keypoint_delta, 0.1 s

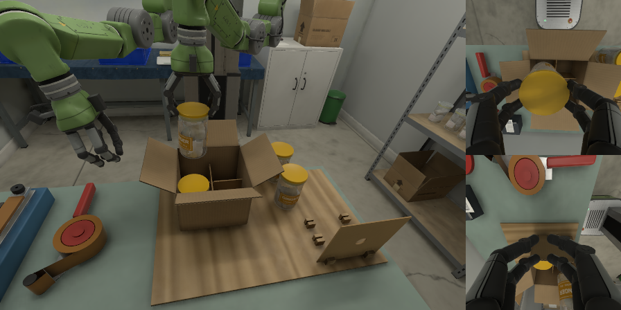R -261 338 397, 28 96 -3, -17 8 98, 11, tips 19 -14 146, 18 14 147, -18 13 146, -18 -14 146. L -83 264 513, -2 100 -5, 99 3 17, 69, tips 19 43 146, 18 -42 146, -18 -41 146, -18 43 147. Base. Camera 1365, 4 62 78, 100 -7 0

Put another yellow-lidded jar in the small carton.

R500500500500499496499500505t500500500i500500500m500501500r500500500 L498503496487500501516502506t500481497i500531493m500529494r500467493 B500500500
